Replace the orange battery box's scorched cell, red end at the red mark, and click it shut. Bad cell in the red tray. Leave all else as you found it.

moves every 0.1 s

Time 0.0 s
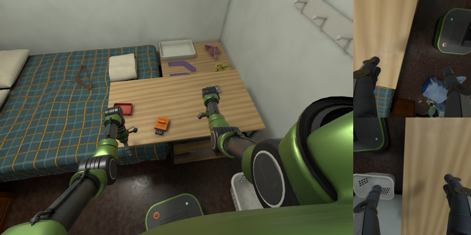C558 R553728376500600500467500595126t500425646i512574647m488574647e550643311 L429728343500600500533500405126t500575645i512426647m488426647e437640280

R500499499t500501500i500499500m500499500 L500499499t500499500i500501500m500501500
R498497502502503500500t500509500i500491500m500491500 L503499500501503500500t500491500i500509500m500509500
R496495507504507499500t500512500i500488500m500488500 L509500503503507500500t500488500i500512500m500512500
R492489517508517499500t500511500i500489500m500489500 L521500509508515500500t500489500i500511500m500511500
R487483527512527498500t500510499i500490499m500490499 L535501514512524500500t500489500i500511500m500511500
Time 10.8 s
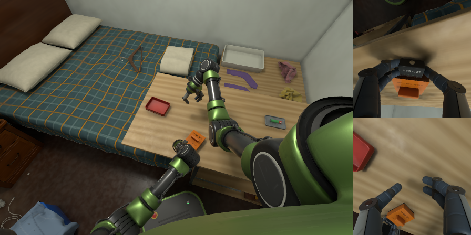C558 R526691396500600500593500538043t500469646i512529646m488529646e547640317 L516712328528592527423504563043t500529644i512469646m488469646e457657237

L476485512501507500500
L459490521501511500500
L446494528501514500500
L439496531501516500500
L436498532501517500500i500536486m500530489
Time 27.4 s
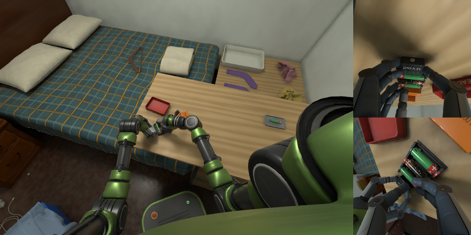C558 R481705358451585519579552468010t500485645i512510645m488514647e551658261 L465712358539591512462505592041t500529643i512469646m488473643e447655249

R501500498i500504501
R501499498
hold
hold
hold
R501497497 L501511494500501502500
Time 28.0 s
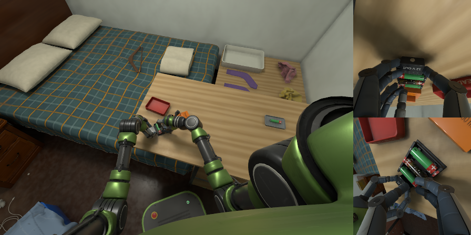C558 R481705358451585519579552468012t500485645i512514646m488514647e551658261 L465712358539591512462504592041t500529643i512469646m488473643e447655249

R502494494 L501508495
R507491488 L500506496
R511490483 L500503497501500501500
R513492481 L500501498
R512494483 L500499499
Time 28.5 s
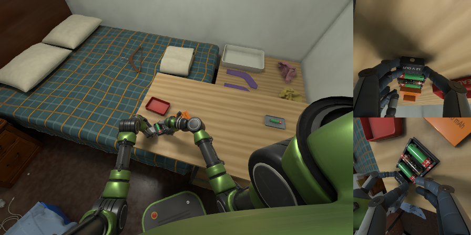C558 R484702353451585519579552468012t500485645i512514646m488514647e553658255 L465712357540591511462505592041t500529643i512469646m488473644e447655248

R508497488 L500499499
hold
hold
Lt500462482i500536486m500531489
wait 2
R499498504500498500500
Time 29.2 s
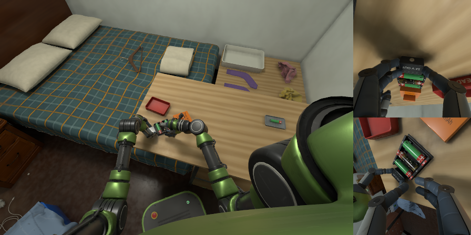C558 R487701350451585519579552468012t500485645i512514646m488514647e554658252 L465711357540591512462504592041t500528643i512468647m488472645e447655248

R499496507500496500500
R499496507
R500498504500497500500
hold
hold
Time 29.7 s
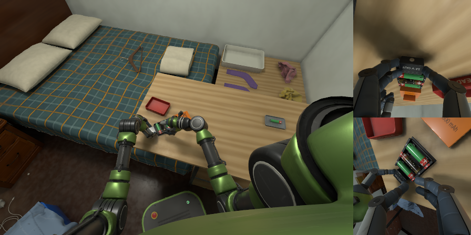C558 R486700352451585517580552472012t500485645i512514646m488514647e553658255 L465711357540591512462505592041t500528643i512468647m488472645e447655248

hold
R498505499 L500504499
R495511498 L500507499
R493517498 L500510499
R493519499 L500513499
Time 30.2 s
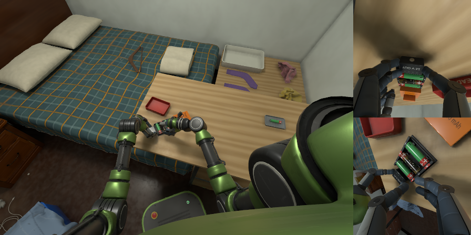C558 R485703353451585517580552472012t500485645i512514646m488514647e553658256 L465712358540591512462505592041t500528643i512468647m488472644e447655249

R495518500 L500513499501500501500
R497514501 Li500535487m500530491
R499509501
hold
hold
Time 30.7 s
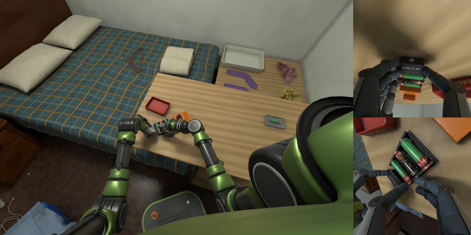C558 R484708353451585517580552472012t500485645i512514646m488514647e552658258 L465712359542590511462506592041t500528643i512468647m488472644e447655250

hold
R498500503
R496500507
R494500511
R493500513
R493501513
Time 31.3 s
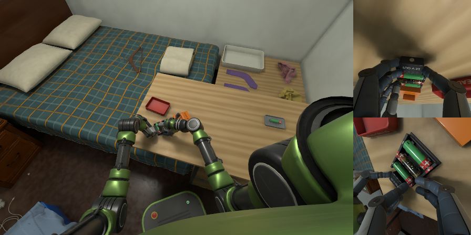C558 R482708355451585517580552472013t500485645i512515646m488514647e551658261 L464712359542590512462506592041t500528643i512468647m488472644e447655251

R493501513501500500500i500499501
R494502511
Ri500497501
Ri500496501
Ri500495500
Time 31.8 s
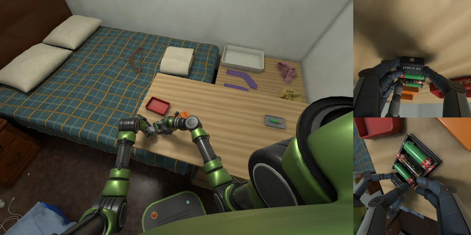C558 R481708357451586517581552471014t500485645i512518647m488514647e551658263 L464712360541590513459505591041t500529644i512469647m488473644e447655251

Ri500494500
Ri500493500
R497503507i500492500
hold
Ri500491500
R496501507i500491499
R496500507i500490499
R496498508i500490498
R496497508i500488497
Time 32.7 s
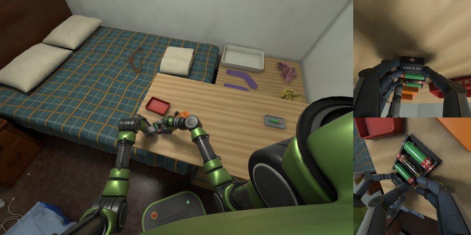C558 R481707358451586516581551471014t500485645i512518649m488514647e551658263 L464712360541590513459505591041t500529644i512469647m488473644e447655251

R497497507 L503512494
R497496507i500486496
Ri500484495
R498496507i500482494
Ri500481493
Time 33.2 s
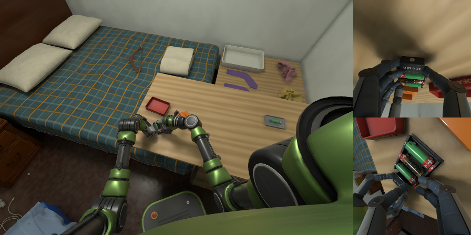C558 R481707358451586516581551471016t500485645i512521649m488514647e551658263 L464712360541590514459505591041t500529644i512469647m488473644e447655250

R499496507i500479492
Ri500478491
R499495506i500477490
R499495506i500477490
Ri500477490
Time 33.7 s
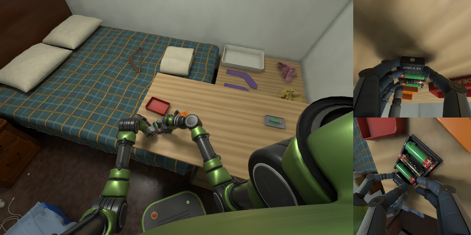C558 R481706358451586516581551470014t500485645i512518648m488514647e550658263 L464712360541590514459505591041t500530644i512469647m488474644e447655250

R498495506i500477490
hold
R498496506i500477490
R498496506
Ri500478491
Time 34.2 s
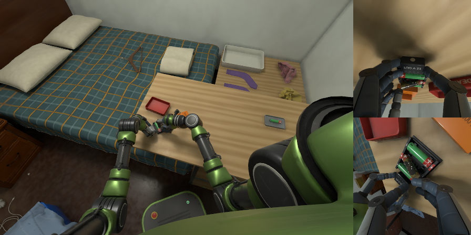C558 R481704358451586517580552471006t500485645i512502640m488514647e550658263 L464712360541590514458505591041t500530644i512470647m488474644e447655250

R498500506i500487495
Ri500499502
Ri500507506
Ri500513509
Ri500518511
R500502501i500522513
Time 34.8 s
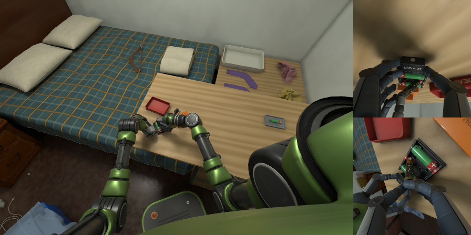C558 R481704359450585518580553472002t500484646i512493636m488514647e550658264 L464712360541590513460505592041t500530644i512470647m488474644e447655250

R500502501i500526514
R500499500i500530514
R501494500i500534514
R501485500499500499500i500536513
R500479501498497498500i500534510
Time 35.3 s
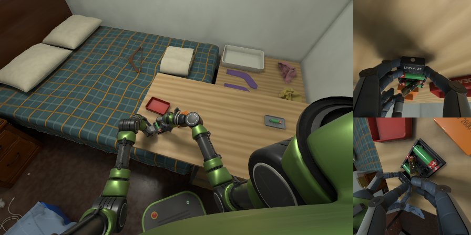C558 R481700359450585518580553472013t500484645i512515648m488514647e551658263 L464712360541590513460505592041t500530644i512470646m488474644e447655251

R500483503495486491500i500523504
R502490504491473484500i500496498
R504499505489463477500i500484496 L501509495500501502500
R505505505489459473500i500481495 L500507497500500501500
R504508505492458470500 L500504498501499501500
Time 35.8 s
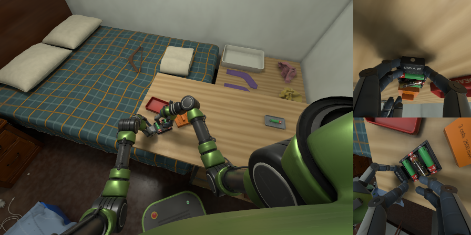C558 R482698360468595494595532499016t500484645i512520649m488514647e544656281 L464712359542590512461505592041t500530644i512470647m488474644e447655250

R504508504495460470500i500494498 L500501499
R503507503497466475500 L500501499502499501500
R502504501499475481500 L500501499
R501502500499485489500
Li500535486m500530489
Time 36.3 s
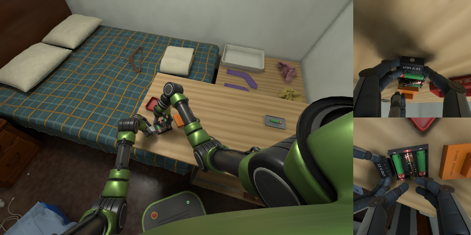C558 R484701360506599484592501540013t500484645i512515647m488514647e534649298 L464711359542590513460505592041t500529644i512469647m488473645e447655249

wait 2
R500500499
hold
Rt500496500i500505500m500505500 Lt500479493i500519495m500516496
Lt500501500i500501500m500501500
Rt500496500i500504500 Lt500501500i500499500m500499500
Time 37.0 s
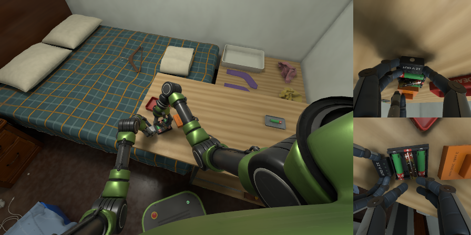C558 R484701360507598484591500542018t500482645i512517647m488517647e533648299 L464711359542590514460505592042t500530644i512468647m488473645e447655249

Lt500502500i500498500m500497500
Lt500503500i500497500m500495501
Lt500508500i500493499m500489501
Lt500517501i500484499m500477501
Lt500518501i500484499m500471500
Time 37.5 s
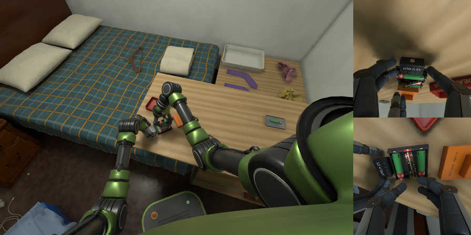C558 R484701360507598484591500542022t500480645i512519647m488519647e533648299 L464712359541590514460504592068t500542645i512457647m488458646e447655248

Lt500513501i500489500m500483501
Lm500495500
hold
Lm500503500
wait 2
L499496499
L497490498
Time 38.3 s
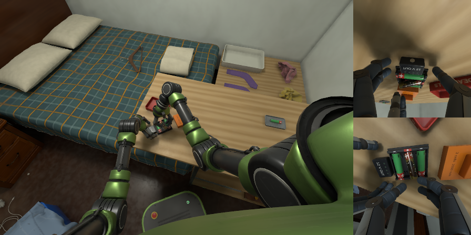C558 R484701360507598484591500542022t500480645i512519647m488519647e533648299 L464712359541590514460504592086t500552645i512449647m488449646e447655248

R500503500503497498500 L494481492
R499509501507493496500 L490471483500500501500
R498516502510489494500 L489469469499499502500
R498522503513486494500 L491474454499498503500
R498522503512488495500 L494483450499497504500
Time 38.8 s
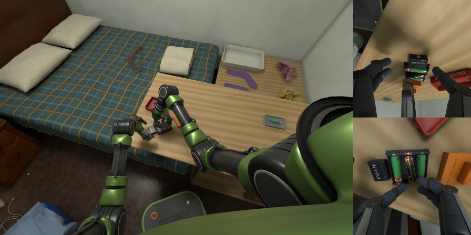C558 R484705361514599493586492550022t500480645i512519647m488519647e532649297 L461702351539591514459504591086t500552645i512449647m488449646e447657240

R499519501508492497500 L496490457
R500512500 L498494472499499502500
L499497486
R500503500 L500499495
hold
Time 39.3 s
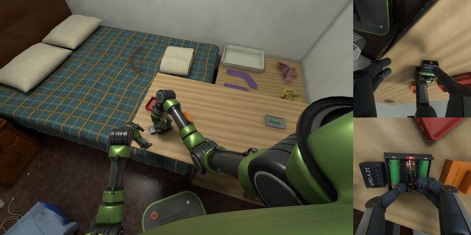C558 R484710363516599501582486556021t500480645i512518646m488518646e532649296 L460700340536592514457503590086t500552645i512449647m488449646e447658230

Rm500502500
R501501499
hold
Rt500498501i500502501m500503501
hold
L501500500
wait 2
Rt500497501m500504502
Ri500503501
hold
Rt500503500i500497501m500498501
